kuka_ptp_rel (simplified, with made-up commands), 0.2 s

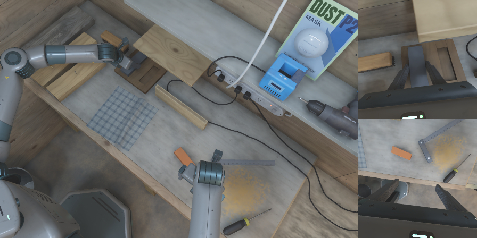R joints -16 135 27 105 133 -83 29, 495 -387 231, 0 0 -100, 0 -100 0, 128. L joints 103 34 -104 80 -103 62 -130, 841 242 40, 53 -1 -85, -1 -100 0, 59. Torso joints 619. Base. Camera 318 -373 1193, 34 19 -92, 61 -79 6

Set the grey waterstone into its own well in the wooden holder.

R: PTP_REL {A1 -0.12, A2 0.06, A3 0.02, A4 -0.09, A5 0.02, A6 0.02, A7 -0.03}
L: PTP_REL {A1 -0.11, A2 -0.08, A3 0.00, A4 -0.26, A5 0.10, A6 -0.04, A7 -0.21}
L: GRIP(66.8)
